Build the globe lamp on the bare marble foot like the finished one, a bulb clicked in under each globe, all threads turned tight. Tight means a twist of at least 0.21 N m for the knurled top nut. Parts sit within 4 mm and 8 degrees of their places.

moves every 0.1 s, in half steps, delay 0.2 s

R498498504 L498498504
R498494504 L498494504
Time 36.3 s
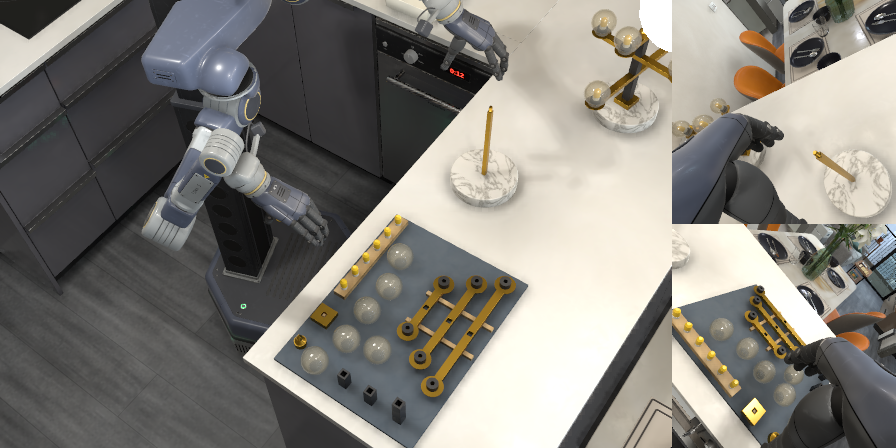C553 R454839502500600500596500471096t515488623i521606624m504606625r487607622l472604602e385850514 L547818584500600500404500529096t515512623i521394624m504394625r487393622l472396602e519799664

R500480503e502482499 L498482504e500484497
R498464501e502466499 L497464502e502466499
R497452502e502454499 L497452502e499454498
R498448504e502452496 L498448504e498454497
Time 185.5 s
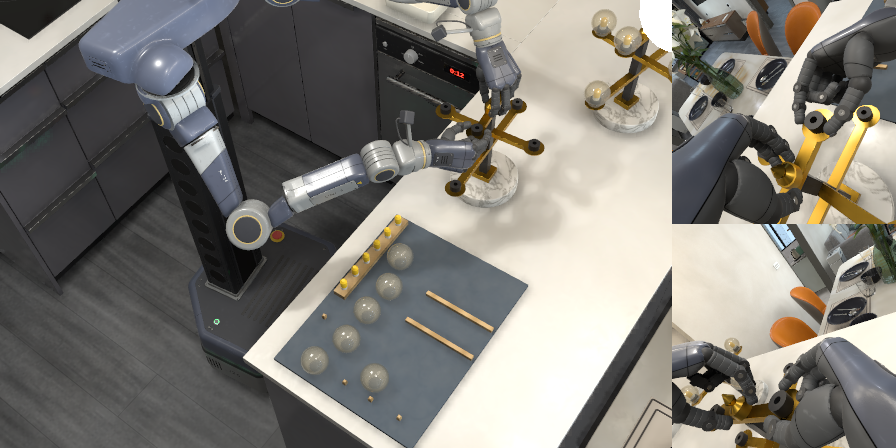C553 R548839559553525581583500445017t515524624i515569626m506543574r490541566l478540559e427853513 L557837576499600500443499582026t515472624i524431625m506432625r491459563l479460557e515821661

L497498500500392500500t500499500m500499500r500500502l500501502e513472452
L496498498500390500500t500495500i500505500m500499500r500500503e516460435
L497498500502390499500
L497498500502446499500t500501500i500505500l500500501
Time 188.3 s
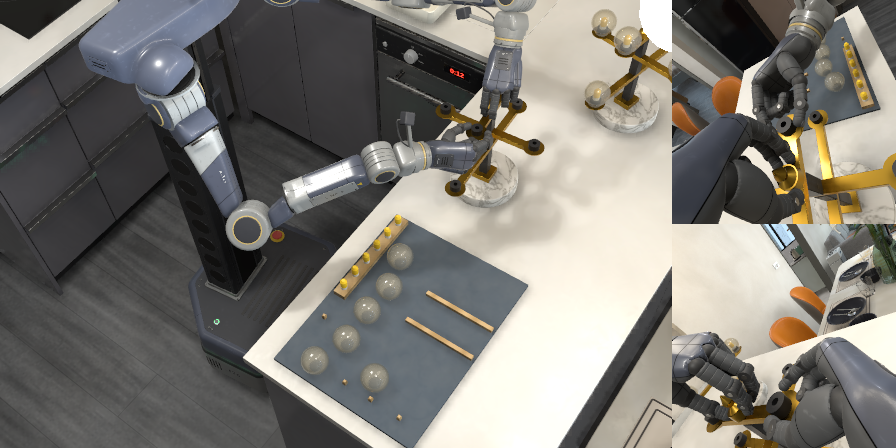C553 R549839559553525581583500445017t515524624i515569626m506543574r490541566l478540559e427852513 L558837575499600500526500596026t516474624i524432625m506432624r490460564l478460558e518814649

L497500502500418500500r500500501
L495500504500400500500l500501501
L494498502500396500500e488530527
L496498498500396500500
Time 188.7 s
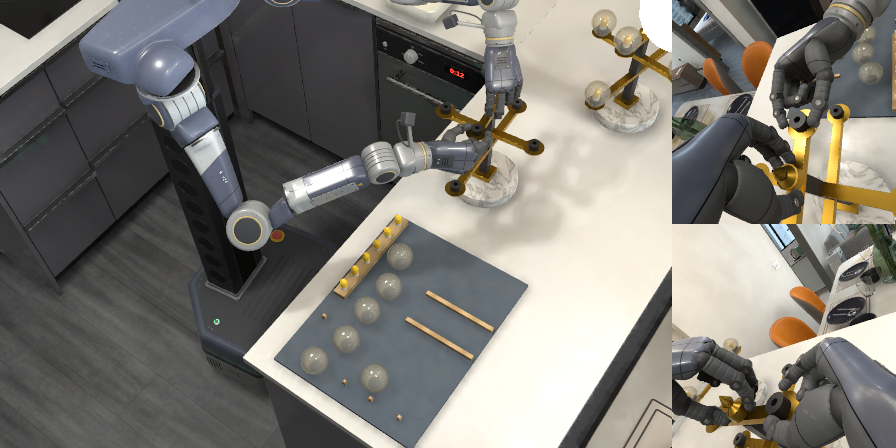C553 R549839559553525581583500445017t515524624i515569626m506543574r490541566l478540559e427852513 L558837576499600501486499599027t516474624i524432625m506432625r490460566l478460558e517817657

L498498497499396498500l501500501
L498498497500394500500
L496498498500392500500t499499500i500502500m500502500e514474449
L496496498500390500500t500495500i500505500m500505500e515464431
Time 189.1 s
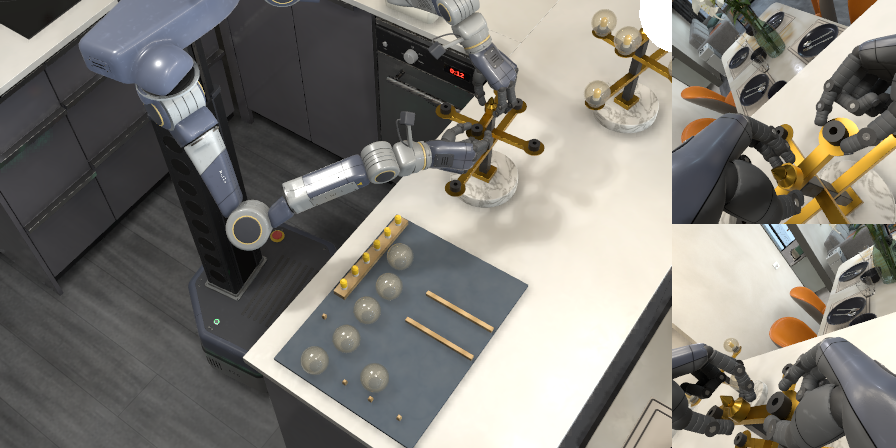C553 R549839559553525581583500445017t515524624i515569626m506543574r490541566l478540559e427852513 L558837576499600500421500561027t516474624i524432625m506432625r490460566l479461560e515821660

L497496500500392500500i500505500m500505500
L497498500502454499500t500496500i500505500m500505500
L496500501502542499500t500499499i499501499m500502499e498504534
L496500505501596502500t500492498i499503499m500505498r500500499l500500499
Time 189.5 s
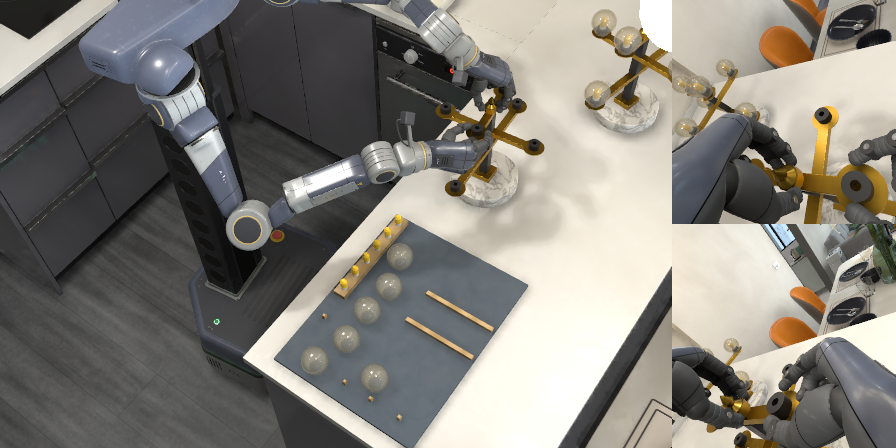C553 R549839559553525581583500445017t515524624i515569626m506543574r490541566l478540559e427852513 L557837575500600499400500490021t515471624i524436626m506435626r490460566l479461560e518815646

L498500507498610501500t501486496i499505498m500507496r500500497l500500497
L498498504498608501500t500483495i499508498m500510496l501500497e487522553
L498498501500606500500t499484495r500500497
L500498500500606500500i499509497r500500497l501499497
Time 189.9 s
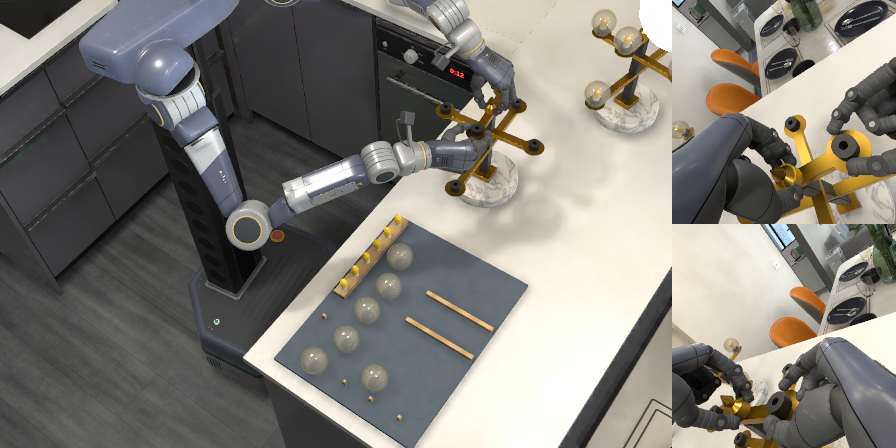C553 R548839559553525581583500445017t515524624i515569626m506543574r490541566l478540559e427853513 L557837575499600500416499554017t517469624i524437625m506436625r490460564l479461558e516818657

L500498500498606501500t498484495
L500498500497606500500t499492498i499504499m500505498r500500499l500500499
L500498500497608500500t500499500i500499500m500499500r500500502l500500502
L500498500498560501500t500501500i500498500m500498500r500500502e511470461
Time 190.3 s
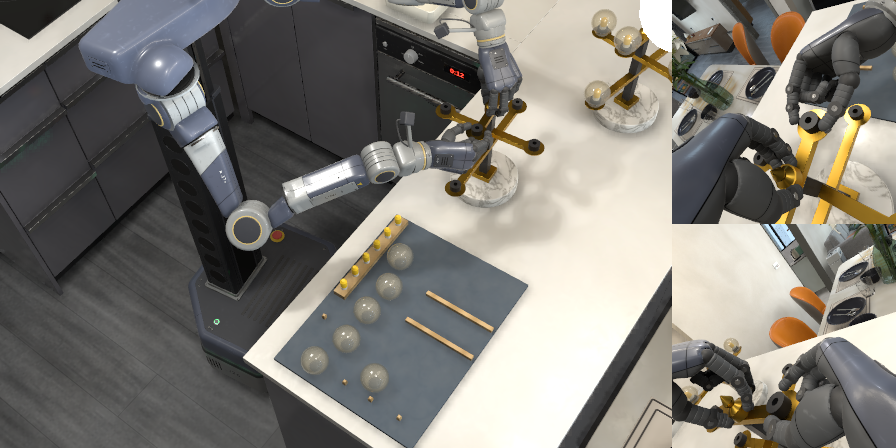C553 R549839559553525581583500445017t515524624i515569626m506543574r490541566l478540559e427852513 L557837575499600501479499598017t517469624i524438625m507436625r490460561l479460555e516820659

L499498498500474500500t499502500i500497500m500497500l500500501
L497498500500414500500t499502499i500497500m500497500
L494498502497396500500
L494498502499396498500t500501500i499499500e491526515
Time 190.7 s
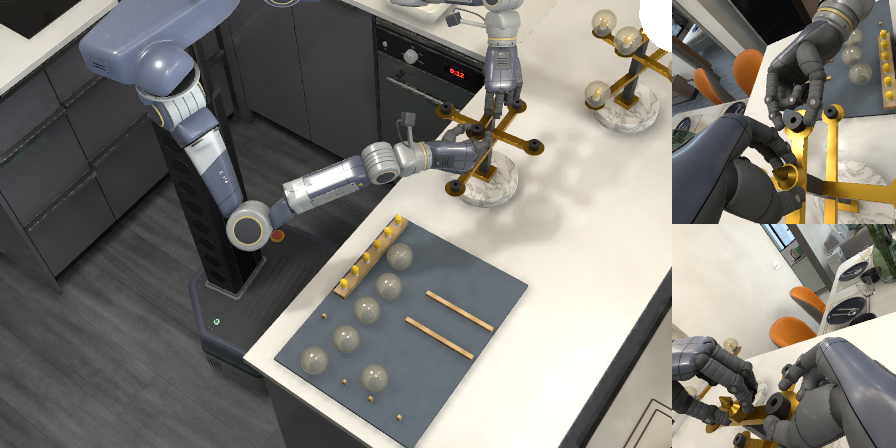C553 R549839558553525581583500445017t515524624i515569626m506543574r490541566l478540559e427852513 L558837575499600501494499600023t518472624i524434625m507433625r490460563l479460557e517817655

L494498499500396500500
L496498495498394501500
L498498497500392500500
L496498498500392500500t498496500i500504500m500505500r500500503l500501503e515466441
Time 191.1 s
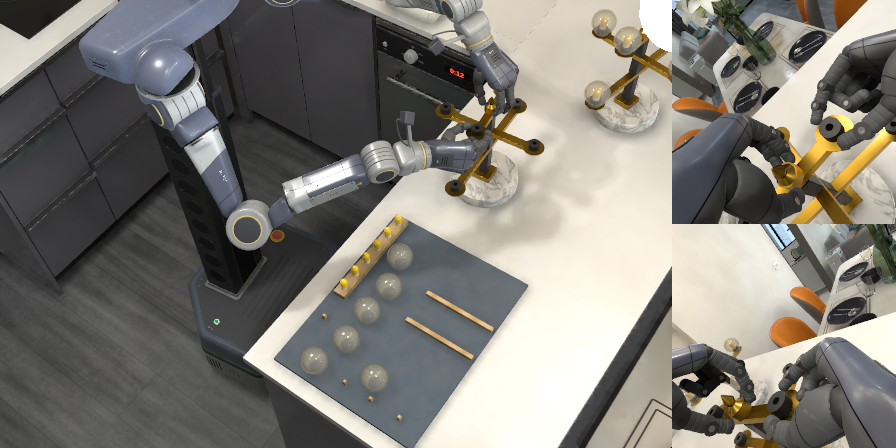C553 R549839559553525581583500445017t515524624i515569626m506543574r490541566l478540559e427853513 L557837576499600500426500567026t517473624i523433625m507432625r490460563l479460556e515822660

L496498498500390500500
L497498500502424499500t498496500i500499500m500501500
L496498501502508499500t500497499i500501500m500502499e501496504
L497498502501578502500t503491498i500504499m499506498r500500499l500499499e496508561
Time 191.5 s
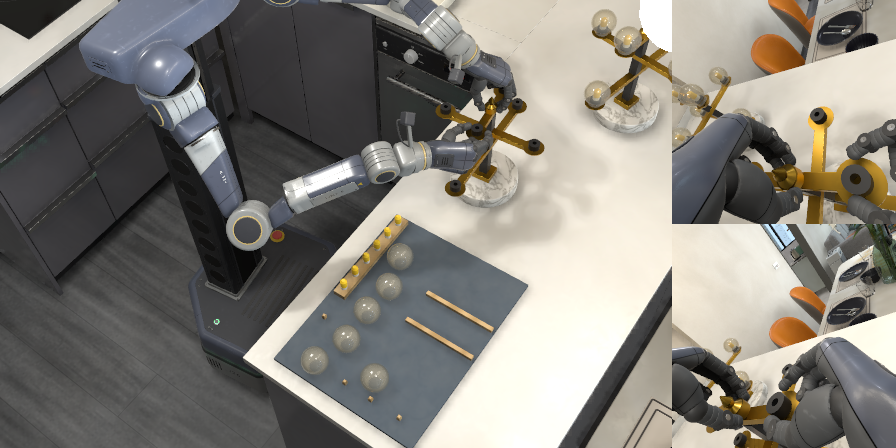C553 R549839559553525581583500445017t515524624i515569626m506543574r490541566l478540559e427853513 L557837575500600499400500495022t515471624i524435625m507434626r490460565l479461559e517817648

L498500504500606503500t503485495i499508498m499509496r500500497l501500497
L498500501498608501500t501488496i499506498m500507497l501499497
L497498500499606498500t500488496i499507498m500507497r500500497
L497498500500606500500t500485495i499508497m500507497r500500497l500500498e495508516
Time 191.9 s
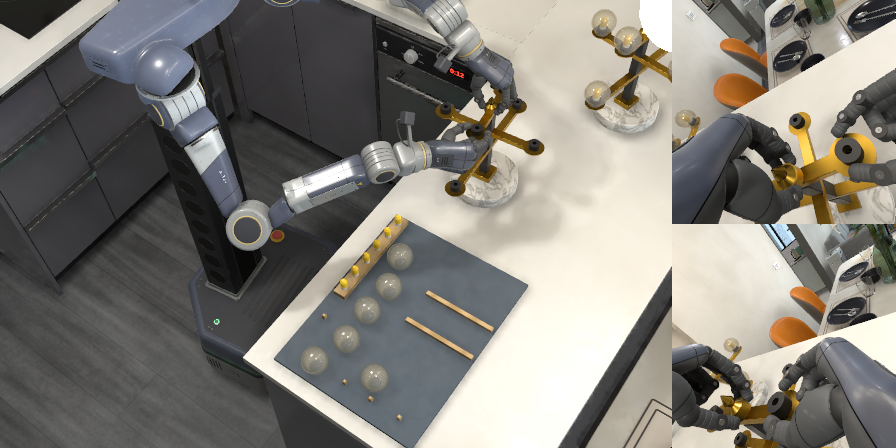C553 R549839559553525581583500445017t515524624i515569626m506543574r490541566l478540559e427853513 L557837576499600500412499547019t517469624i524435625m506436625r491460563l479461557e516818656

L499498498500604500500t500484495i499509498m500508497l500500498
L499498498500604500500t500489497i499506499m500506498
L497498500500608500500t500497499i500501500m500501500r500500501l500500501
L497496500497590500500t500501500i500499500m500499500
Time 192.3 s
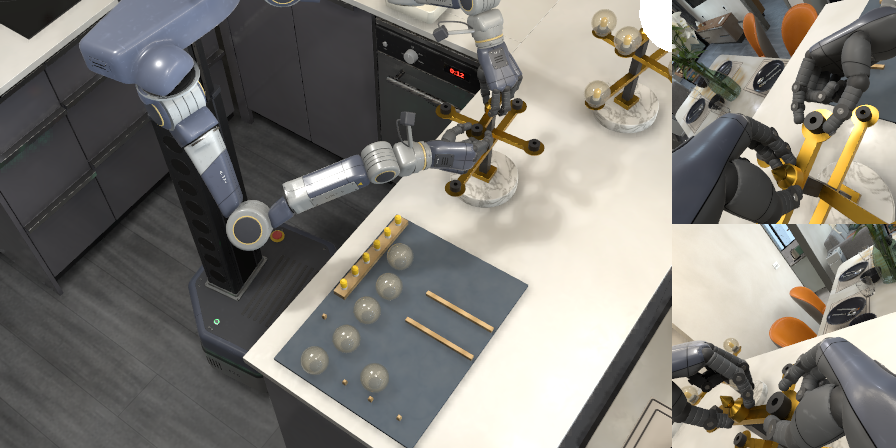C553 R549839559553525581583500445017t515524624i515569626m506543574r490541566l478540559e427853513 L558837576499600501471499596018t517469624i524436625m506436625r491460560l479460555e515820660

L496498498499510498500t500502500i500497500m500498500e502492496
L496498501502432499500m500498500
L494498505500400500500i500499500m500498500
L493498500499396498500e488530524
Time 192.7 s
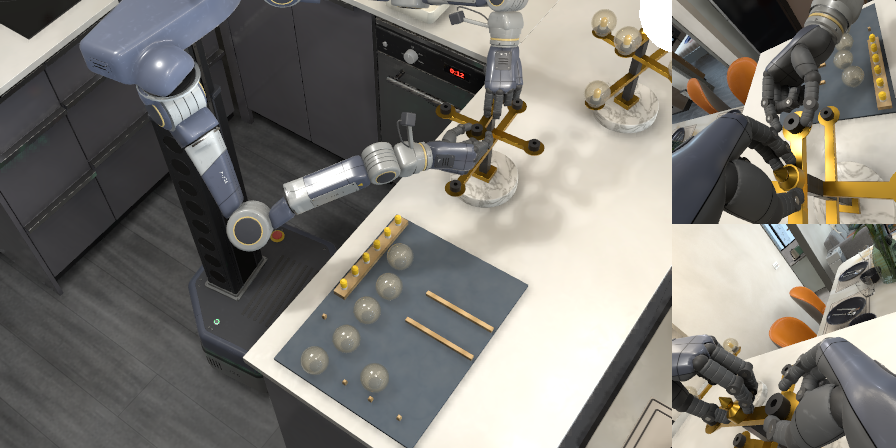C553 R549839558553525581583500445017t515524624i515569626m506543574r490541566l478540559e427852513 L558837575499600501502499600024t516473624i524433625m506434625r491460562l479460556e517817653

L496498498499394498500
L498498497500394500500t500501500r500500501l500500501
L498500497500394500500
L496498498500392500500t499498501r499500504l500501504e513476445
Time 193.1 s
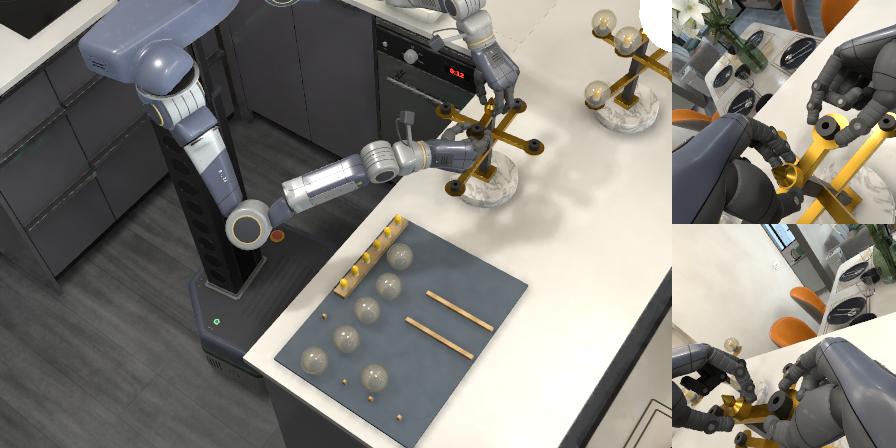C553 R548839559553525581583500445017t515524624i515569626m506543574r490541566l478540559e427853513 L557837576499600500431500572025t516472624i524433625m506432625r491460562l479460556e515822660

L497498500500390500500t499497500e514466429
L497496500500400500500t499496500
L497498500502472499500t500498500i500501500
L498500501502556499500t500493498i499504499m500503499r500499499l501499499e497510542
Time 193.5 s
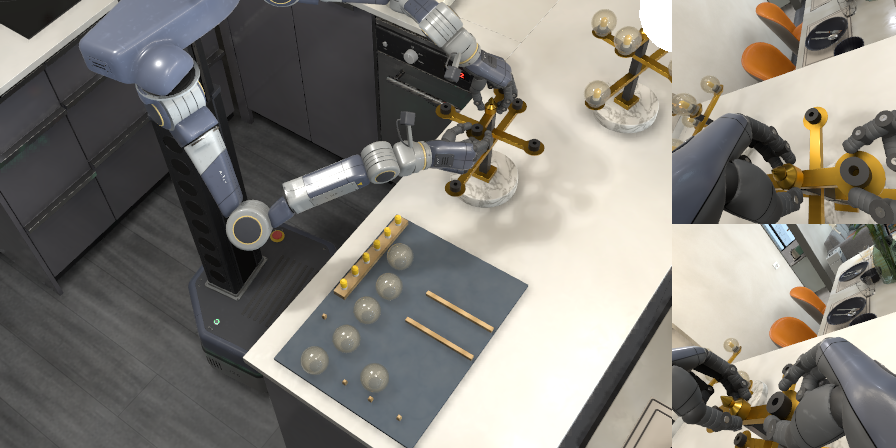C553 R549839559553525581583500445017t515524624i515569626m506543574r490541566l478540559e427852513 L557837575499600499400499501024t515471624i524433625m506433625r490460566l478461560e517818650

L499500506501600502500t501486496i499507498m500507498r500500497l501500497
L499498508500608500500t501483494i499508498m500509497l501500497
L502498506498608501500r500500497l501500497e489516551
L502498503498606501500i499507498r500500497l501499497
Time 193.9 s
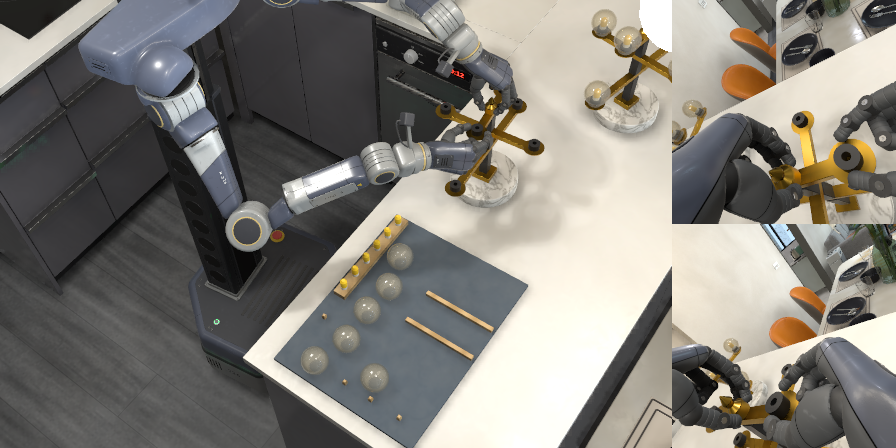C553 R548839559553525581583500445017t515524624i515569626m506543574r490541566l478540559e427853513 L557837575499600500413499549017t518467624i523437624m506434625r490460563l479461557e516820656

L502498503499606498500t498485495
L503498500497606500500t498486496i499506499r500500498l500500498
L503498500498606501500t499494498i500502499m500503499r500499500l500501500
L504498499498608501500t500500499i500499500m500499500r500500501l500500501
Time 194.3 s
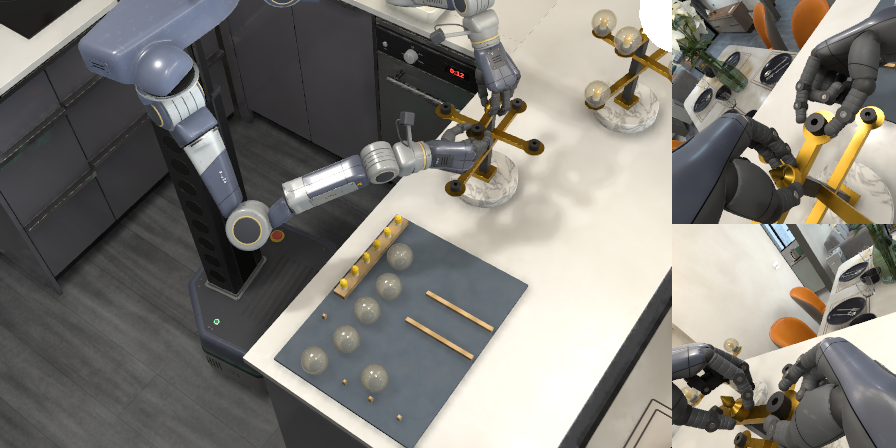C553 R548839559553525581583500445017t515524624i515569626m506543574r490541566l478540559e427853513 L557837576499600501473499596016t518468624i523437625m506435624r490460560l479460554e515821658

L502496499497578500500t500501500i500498500m500498500
L499496498497534500500t498502500i500498500m500497500
Lm500499500
L497496500
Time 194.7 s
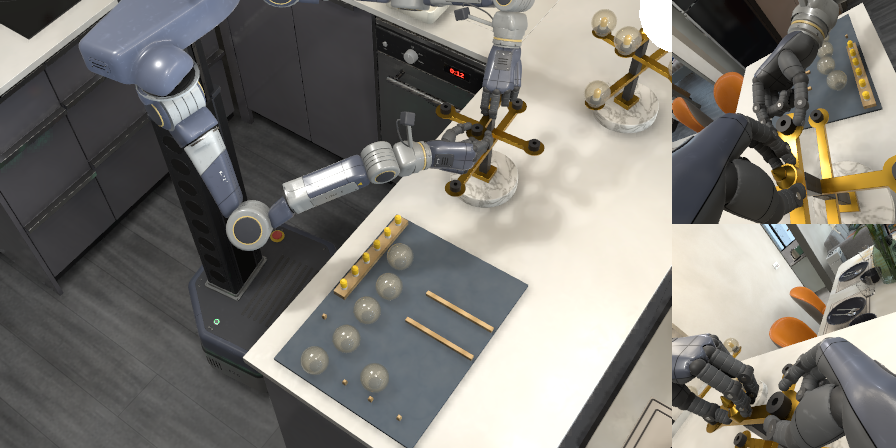C553 R549839559553525581583500445017t515524624i515569626m506543574r490541566l478540559e427853513 L558837576499600501526500597021t520470624i524435625m506434625r490460561l479460555e518816649

hold
L497498500500468500500e497508525
L497500500500424500500t498498499
L496500501500400500500
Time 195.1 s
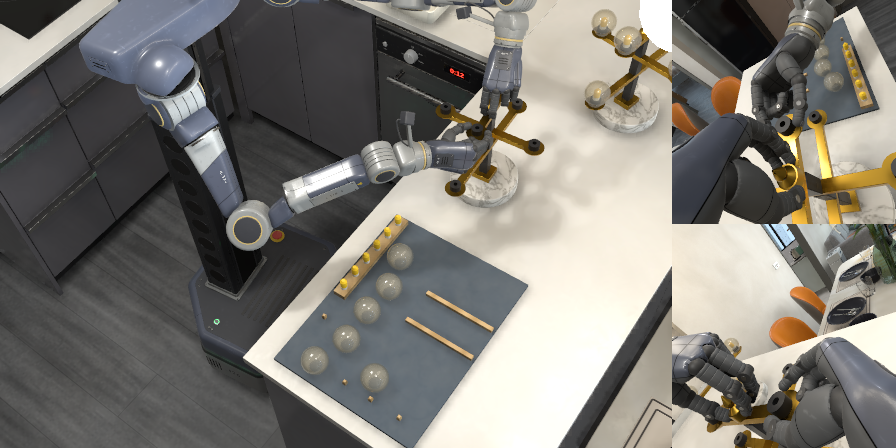C553 R549839559553525581583500445017t515524624i515569626m506543574r490541566l478540559e427853513 L558837575499600500524500597023t519472624i524434625m506433625r490460561l479460555e518815649

L493498500500396500500
L494498499500396500500i499501500e495502524
L496498498499396498500t501498500i499502500
L498498497499394498500
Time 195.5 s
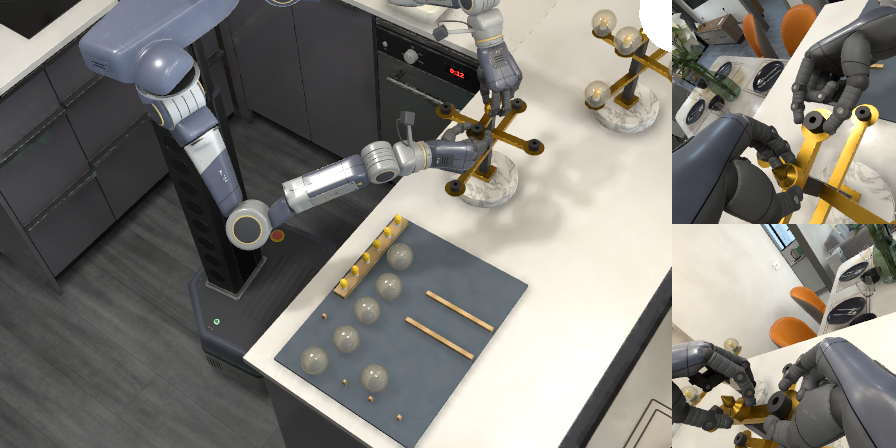C553 R549839559553525581583500445017t515524624i515569626m506543574r490541566l478540559e427852513 L558837576499600501453499589022t516470623i524433625m506433625r490460561l479460555e515821660

L496498495498392501500t503498500
L495498496500390500500t499502501i500498501m500504501r500500505l500501504e515470428
L496498498501390502500t498503501
L497496500500438500500m500504500
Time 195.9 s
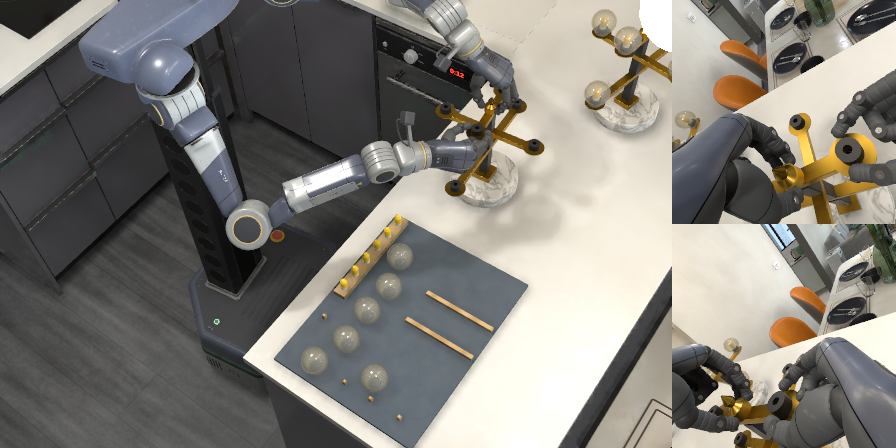C553 R549839559553525581583500445017t515524624i515569626m506543574r490541566l478540559e427852513 L557837575499600499404500529022t517471624i523434625m506433625r490460562l479460556e516819656

L496498501500526500500t500494498i500504499m500502498r500499500
L495500504501588502500t501486496i500508498m500506497r500500497l501499498e494514568
L496498505500608500500t502481494i499510497m500508496r500500497
L498498504500608500500t500485496i499507498m500508497r500500497l501499497
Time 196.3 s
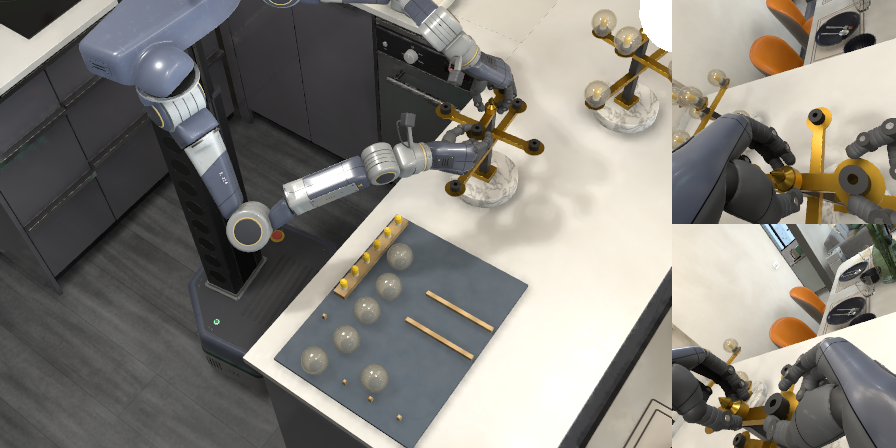C553 R549839558553525581583500445017t515524624i515569626m506543574r490541566l478540559e427853513 L557837575499600499401499513021t515471624i523435625m506435625r490460565l479461559e517816649

L500498503500606500500m500509497r500500497
L500498500498606501500t498486496i499507498r500500497l500500498
L500498500498606501500r500500497l500500498e503496488
L500498500497606500500t498491497i499504499m500505498r500500499l500500499
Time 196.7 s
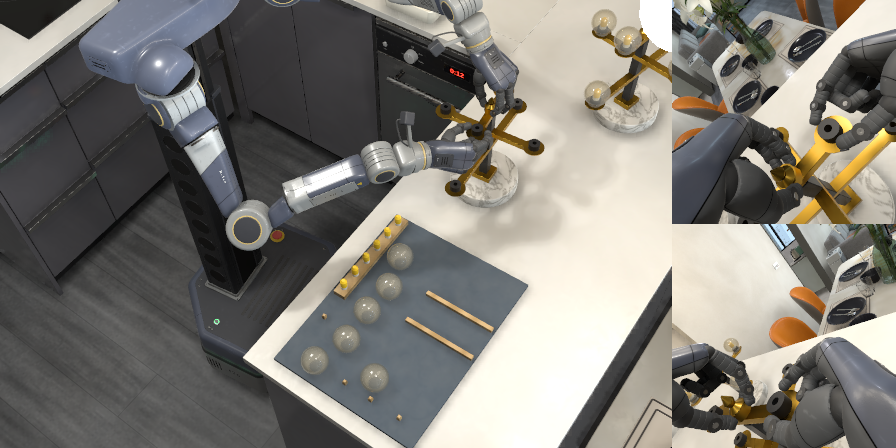C553 R549839559553525581583500445017t515524624i515569626m506543574r490541566l478540559e427853513 L557837575499600501440499580017t518468623i523437625m506436625r490460561l479460556e515820660

L502498499497608500500t500498500i500501500m500501500r500500501l500500501
L500496497497576500500t500501500i500498500m500498500
L499496498498492501500t499502500i500497500m500497500e499498506
L497498500500422500500m500497500e489522549
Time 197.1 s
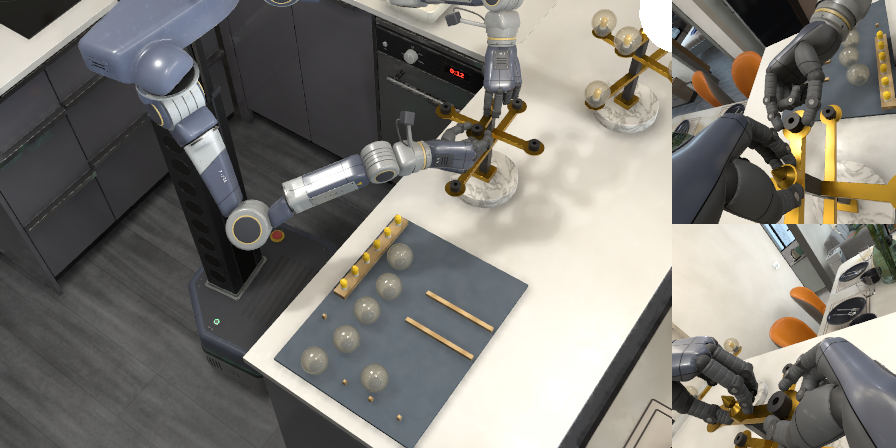C553 R548839559553525581583500445017t515524624i515569626m506543574r490541566l478540559e427852513 L558837575500600501512499599019t519470624i524436625m506436625r490460561l479460555e517817654

L495498504500398500500
L494498502498396501500e489528519
L494498499498396501500
L495498496500394500500
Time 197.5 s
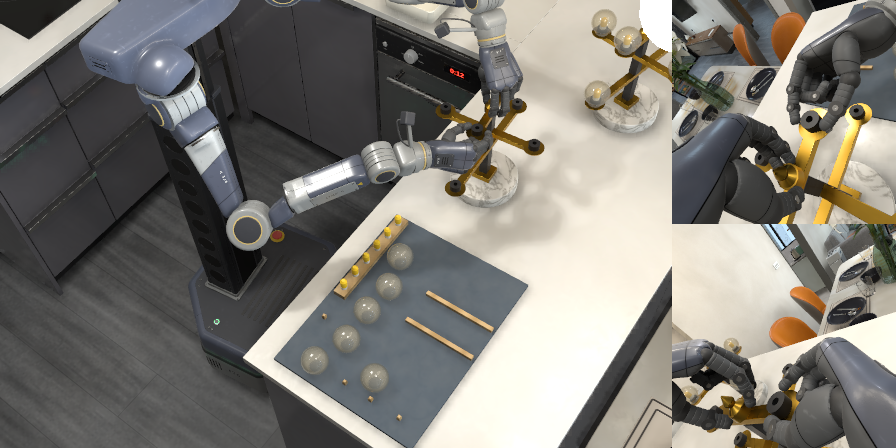C553 R549839559553525581583500445017t515524624i515569626m506543574r490541566l478540559e427853513 L558837576499600501461499592024t518472624i524433625m506433625r490460561l479460556e516819660

L496500495502392499500
L498500497500392500500t498497500i500504500m500504500r500500505l500501504e515470441
L497498500500390500500
L496496501502410499500t498501500i500504500m500499500e508472428
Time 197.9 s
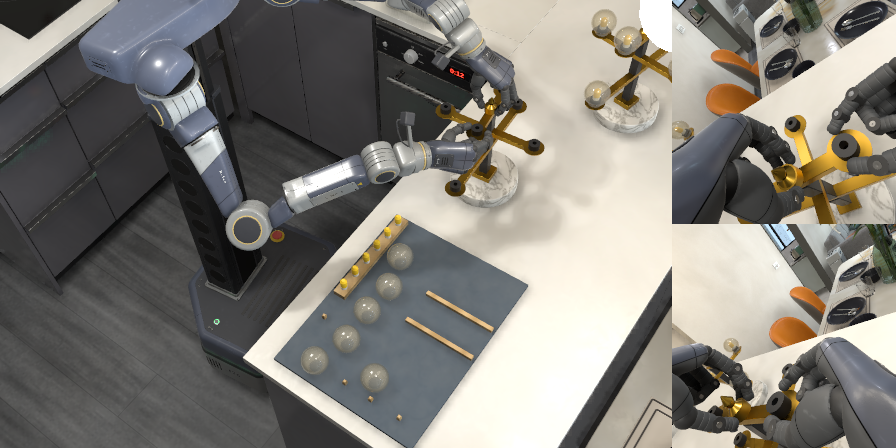C553 R549839559553525581583500445017t515524624i515569626m506543574r490541566l478540559e427852513 L557838575499600499407499537023t517471624i524433625m506433625r490460561l479460556e516820656

L497498500502490499500t500496499i500501500m500501499
L498498501501568502500t503488497i499503499m500505498r500500498l501499498
L498498504500604503500t503482495i499506498m500509497r500500497e492518575
L498500504498608501500l501500497
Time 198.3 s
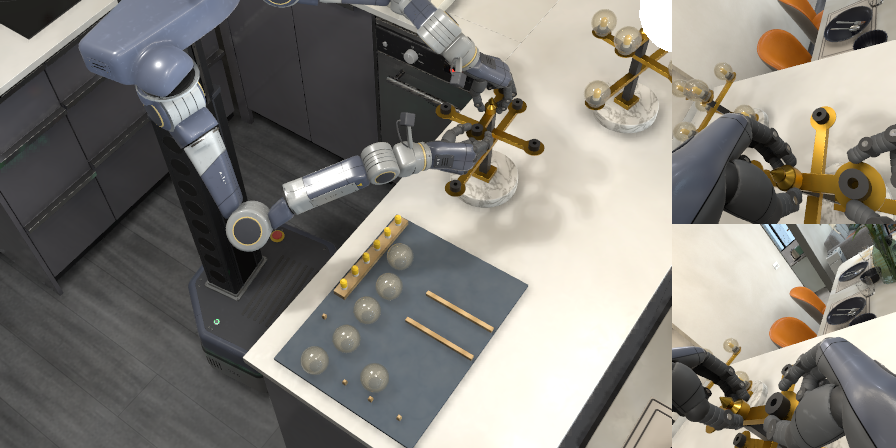C553 R549839558553525581583500445017t515524624i515569626m506543574r490541566l478540559e427852513 L557837575500600500400500505022t515471624i524436625m506434625r490460566l478461559e517816647

L498498501499606498500i499508497r500500497l500500497
L499498498499606498500r500500497
L499498498498604501500r500500497l500500498
L499498498498604501500t499487496i499506498m500506498l500500498
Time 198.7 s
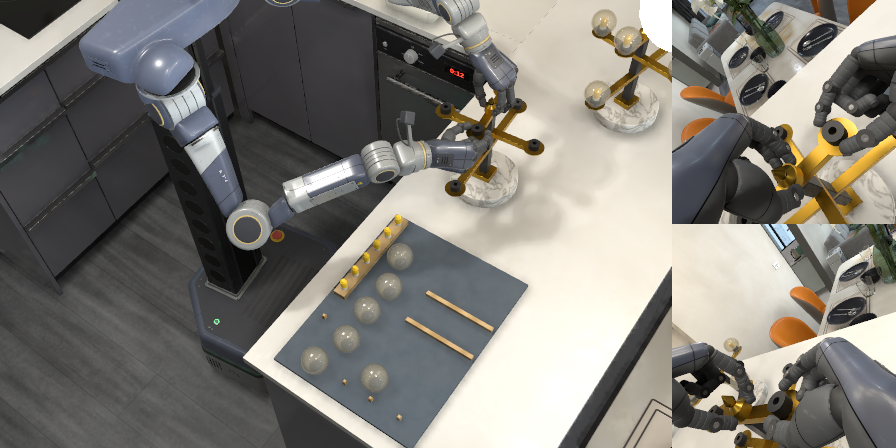C553 R549839559553525581583500445017t515524624i515569626m506543574r490541566l478540559e427853513 L557837576499600501434499575019t518469624i524436625m506435625r491460562l479461556e515820660

L499498498500606500500t500495499i500502500m500502500r500500501l501500500e513470455
L499498498499600498500t500501500i500499500m500499500l500500501
L499498498499528498500t500502500i500498500m500498500
L494498499500444500500t499502500i500498500m500497500
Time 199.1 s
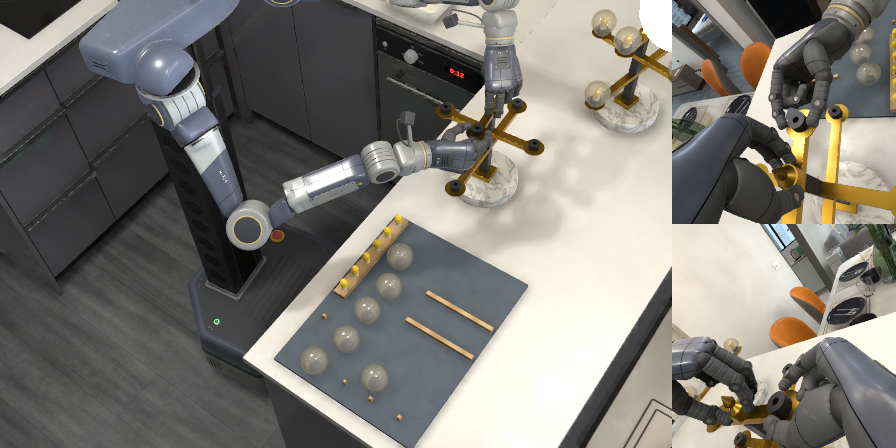C553 R549839559553525581583500445017t515524624i515569626m506543574r490541566l478540559e427853513 L558837576499600501506499600020t518470624i524435625m506435625r491460561l479461554e517818655

L492498503500402500500i500499500m500498500e487524555
L492498503500396500500e489524531
L494498499500396500500e492524503
L498500497500396500500t500501500r500500501l500500501
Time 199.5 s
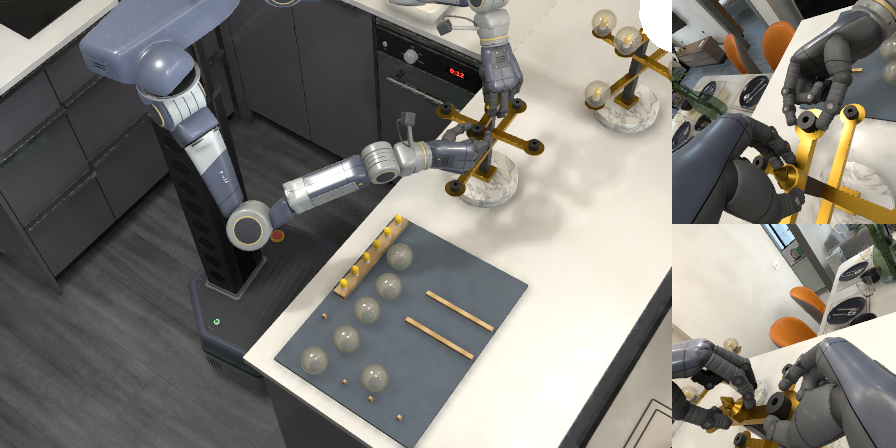C553 R549839559553525581583500445017t515524624i515569626m506543574r490541566l478540559e427853513 L558837576499600500468499595025t517473624i524433625m506432625r491460561l479460555e516819659

L499500496500394500500t500501500
L498498497500390500500t498499500i499499500m500501500r499500504l500500504e514472449
L496498501500390500500t498495500m500504500
L496496501502392499500i500499500m500504500e511464419
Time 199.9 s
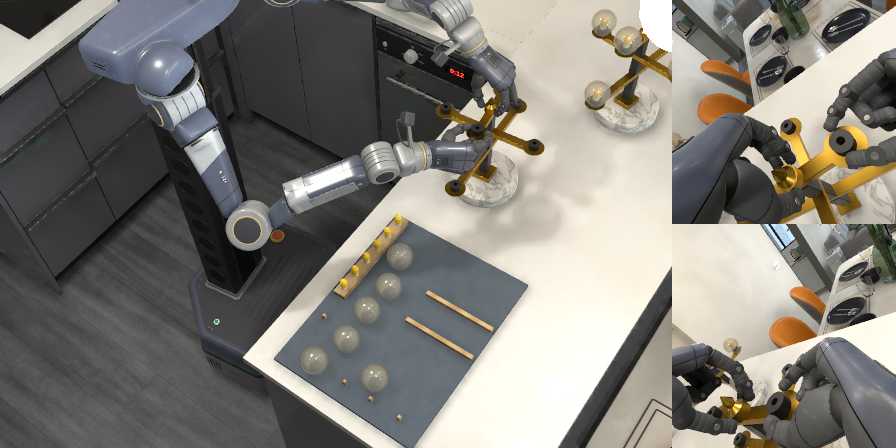C553 R549839559553525581583500445017t515524624i515569626m506543574r490541566l478540559e427853513 L557837575499600499410499544026t517473624i524433625m506432625r491460562l478461556e515822657

L497498500502456499500t499500500m500505500
L497498500502542499500t501497499i500501500m500502499
L498500504501594502500t501489497i499505499m500505498r500499498l501500498
L498500507500608500500t501482494i499508498m500507497r500500497e489518571
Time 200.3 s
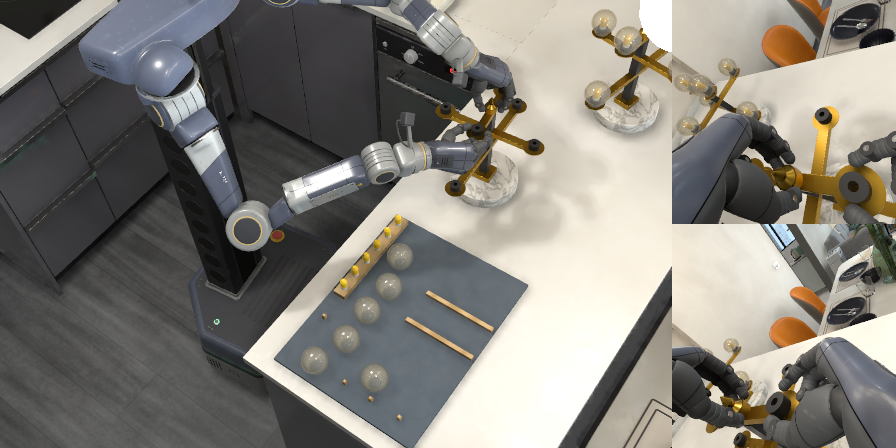C553 R549839558553525581583500445017t515524624i515569626m506543574r490541566l478540559e427853513 L557837575500600499400500498023t515471625i524432625m506435626r490460566l478461559e517816645

L498498504498608501500t500482494l501500497
L501498502498606501500i500506499m500509497r500500497
L502498499498604501500t498485495r500500497l501500498
L502498499499604498500t498484495r500500497l500500498
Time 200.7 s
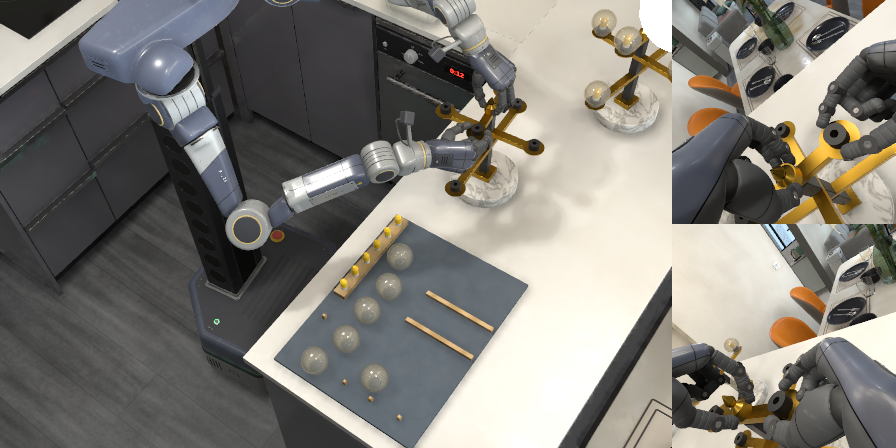C553 R548839559553525581583500445017t515524624i515569626m506543574r490541566l478540559e427853513 L557837576499600500429499570017t517468624i523436624m506435625r490460563l479460557e516820659

L502498499500606500500t499492497i499502499m500504498r500500499l500500499
L502498499498608501500t500499500i500499500m500499500r500500502l500500501
L500498497498584501500t500501500i500498500m500498500r500500502
L498496497498542501500t499502500i500497500m500497500
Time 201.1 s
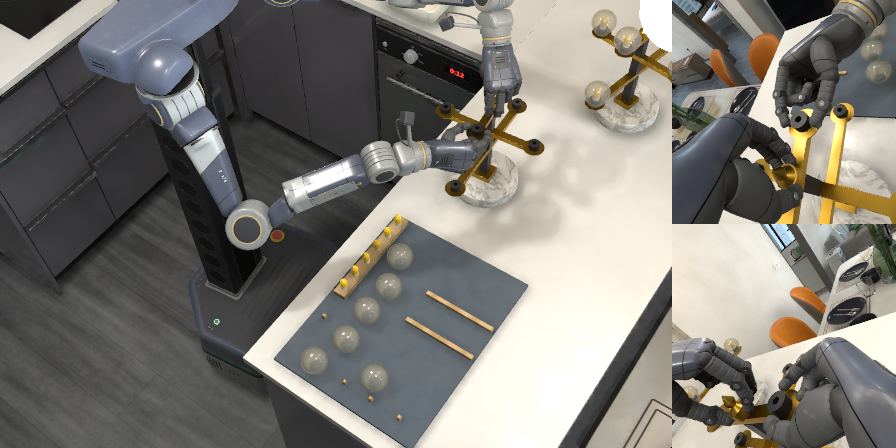C553 R548839559553525581583500445017t515524624i515569626m506543574r490541566l478540559e427852513 L558837576500600501499499600018t518469624i524436625m507435625r490460560l479460555e516820656

hold
Li499500500
L496498501500500500500i500502500
L497500500500476500500t498498499e499504521
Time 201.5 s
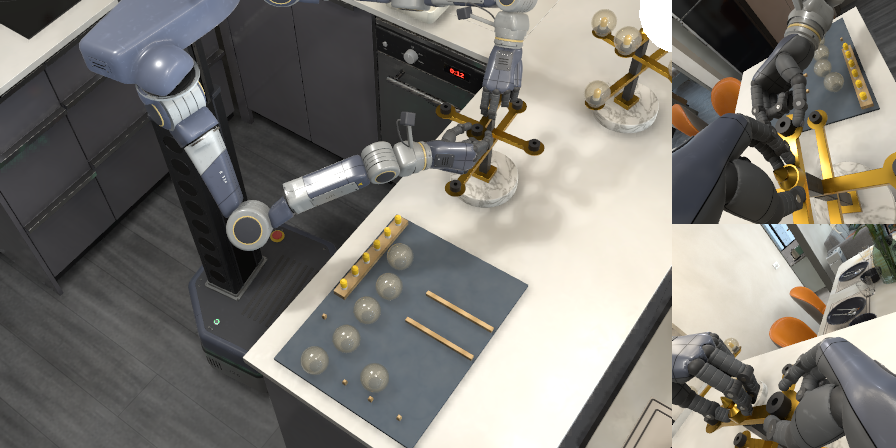C553 R549839559553525581583500445017t515524624i515569626m506543574r490541566l478540559e427852513 L558837575499600500527500596024t519472624i524433625m507432625r490460562l479460556e518815648

L497500500502432499500
L494500502500402500500t498498499
L494500502500394500500
L496500501500396500500t500498500e491522517
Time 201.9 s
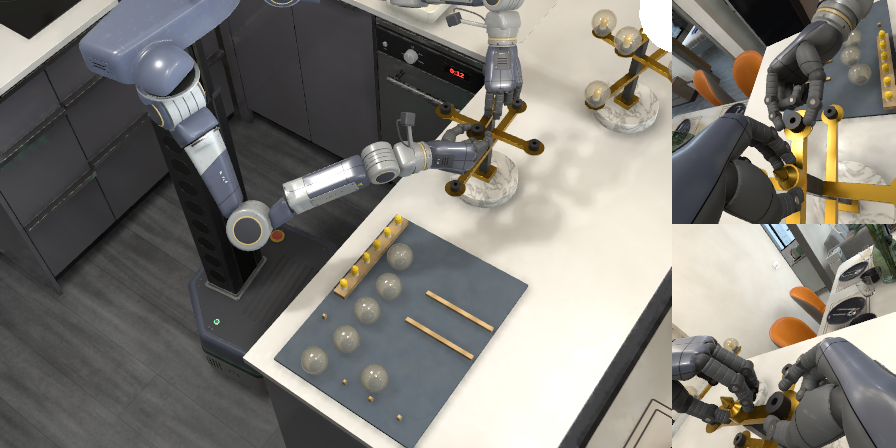C553 R549839559553525581583500445017t515524624i515569626m506543574r490541566l478540559e427853513 L558837575500600501495499600024t517472624i524434625m507432625r490460562l479460556e517817654

L496498498498396501500t501499500
L496498498498394501500
L496498498500392500500
L496498498502390499500t499503500i500498500m500505500r500500504l500501504e514472436
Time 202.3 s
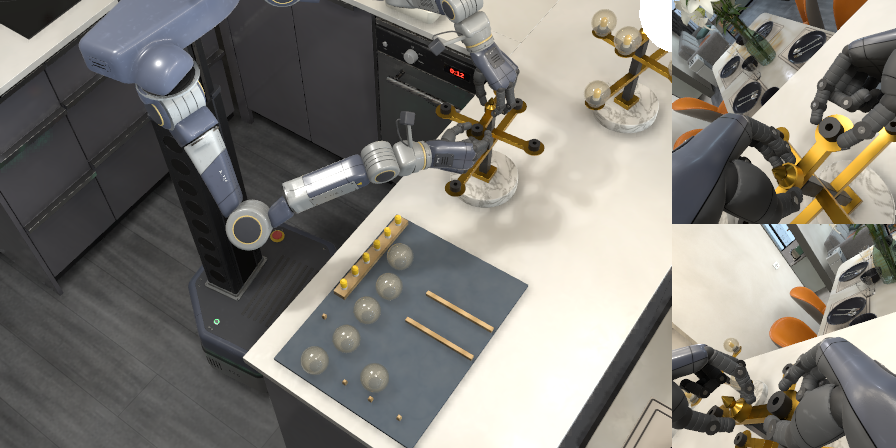C553 R549839559553525581583500445017t515524624i515569626m506543574r490541566l478540559e427853513 L557838576499600499426500567023t516471624i524434625m507432625r490460562l479460556e515822660

L497498500502390499500t498503501
L497496500500424500500t499500500i499500500m499501499
L496498501500508500500t500491498i499504499m499502498r500499499l501499499
L497500502500578500500t501485496i499508498m499505497r500500497l501499497e495516562
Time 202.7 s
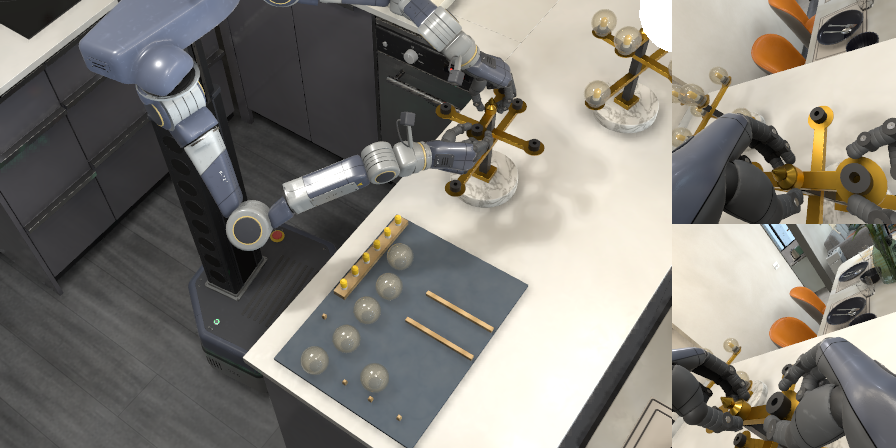C553 R549839559553525581583500445017t515524624i515569626m506543574r490541566l478540559e427852513 L557838575500600499400500495025t515473624i524433625m507435626r490460566l478461559e517818647

L498498504500606500500i500506499r500500497
L498498504500610500500r500500497l501500497
L501498502500608500500t500487496i499507498m500506498r500500497e490512540
L500498500498606501500m500507498r500500497l500500498
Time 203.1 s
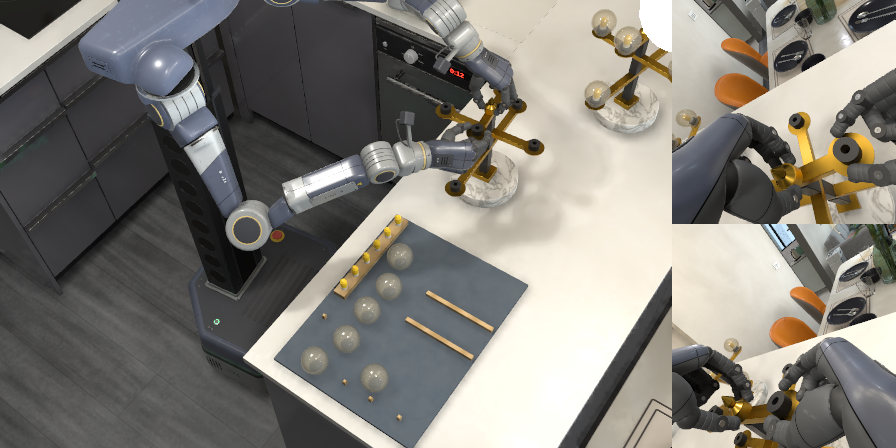C553 R548839559553525581583500445017t515524624i515569626m506543574r490541566l478540559e427853513 L557838575499600500412499547019t516469623i524435625m506434624r490460563l479460557e516820655

L500498500498604501500t499486496i499508498m500507498r500500497l500500498
L499498498498604501500t499490498i499506499m500505499r500500498
L499498498498608501500t500497500i500501500m500501500r500500501l500500501
L499498498497590500500t500501500i500499500m500499500
